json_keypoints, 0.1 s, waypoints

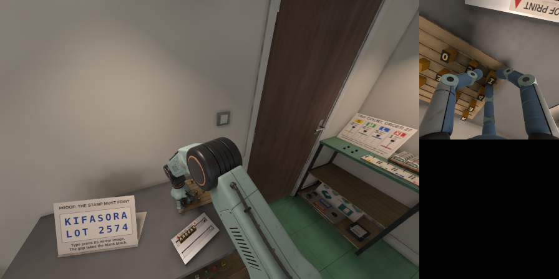R 540 141 37, -1 -7 -100, 0 100 -7, 29, tips 0 -22 147, 20 11 147, -19 11 147. Base. Camera 54 178 726, 80 -31 -52, -36 -93 0
{"arm": {"points": [540.4, 149.0, 156.7, 539.6, 116.2, 38.7, 539.4, 164.9, 35.2], "thumb": [0.0, -22.4, 146.6], "index": [19.7, 11.0, 146.8], "middle": [-19.4, 11.0, 146.5]}, "base": [0.0, 0.0, 0.000]}

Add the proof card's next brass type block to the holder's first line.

{"arm": {"points": [540.2, 148.7, 156.9, 539.4, 120.7, 38.6, 539.2, 159.9, 35.8], "thumb": [0.0, -17.4, 146.6], "index": [14.7, 8.0, 146.8], "middle": [-15.4, 9.0, 146.5]}, "base": [-0.1, 0.0, 0.000]}
